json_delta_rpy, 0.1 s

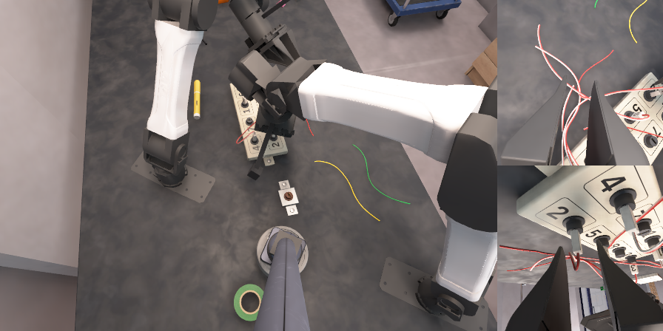R 244 124 51, 55 14 -82, -22 97 2, 30. L 406 141 117, -24 -77 -59, -97 19 14, 24. Camera -105 25 593, 40 19 -90, 43 -90 0

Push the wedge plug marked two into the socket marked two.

{"right": {"position": {"x": -0.8, "y": -1.2, "z": -0.4}, "rotation": {"roll": -0.3, "pitch": 0.2, "yaw": 0.0}}}
